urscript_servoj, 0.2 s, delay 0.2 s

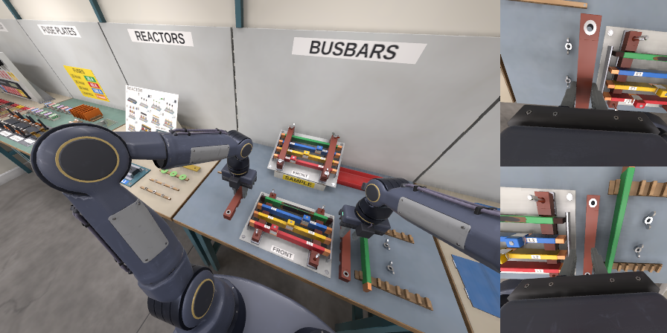R joints -20 16 -7 112 -21 59 18, 392 -172 82, 0 0 -100, 12 -99 0, 28. L joints 7 11 18 109 -25 67 22, 389 215 111, 0 0 -100, -1 -100 0, 26. Torso joints 452. Base. Camera 48 32 617, 67 28 -69, 39 -92 0
servoj([-0.3410, 0.2740, -0.1175, 1.9470, -0.3619, 1.0277, 0.3105]) # right
rq_move(191) # right
servoj([0.1193, 0.1911, 0.3105, 1.9056, -0.4417, 1.1623, 0.3805]) # left
rq_move(195) # left
set_torso([0.452])
set_base([0.000, 0.000, 0.0000])

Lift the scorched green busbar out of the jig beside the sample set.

servoj([-0.3942, 0.4434, 0.0743, 1.7468, -0.3777, 1.1382, -0.2012]) # right
servoj([0.1189, 0.1904, 0.3109, 1.9044, -0.4412, 1.1639, 0.3803]) # left
rq_move(254) # left
set_base([0.000, 0.000, 0.0003])
